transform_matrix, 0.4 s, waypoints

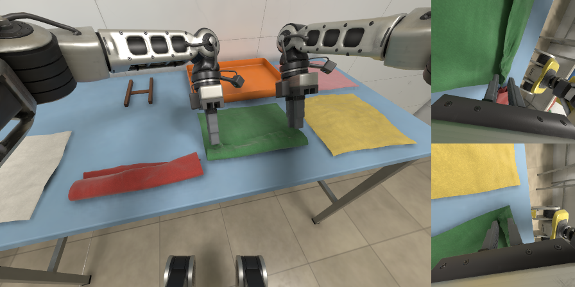R 460 -218 39, -57 -13 -81, -79 -17 59, 20. L 402 4 41, -59 -12 -80, -78 -18 60, 20. Base. Head 0 49. Camera 118 0 344, 66 0 -75, 0 -100 0
right matrix: 0.211 -0.793 -0.572 0.460 -0.977 -0.166 -0.130 -0.218 0.008 0.586 -0.810 0.039; gripper: 0.020
left matrix: 0.213 -0.778 -0.591 0.402 -0.977 -0.176 -0.121 0.004 -0.009 0.603 -0.798 0.041; gripper: 0.020
base: 0.000 0.000 0.000
head: 0.000 0.849

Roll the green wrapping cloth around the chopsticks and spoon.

right matrix: 0.215 -0.833 -0.509 0.470 -0.977 -0.179 -0.120 -0.216 0.009 0.523 -0.852 0.053
left matrix: 0.214 -0.817 -0.535 0.413 -0.977 -0.184 -0.110 0.006 -0.008 0.546 -0.838 0.053
head: -0.001 0.850
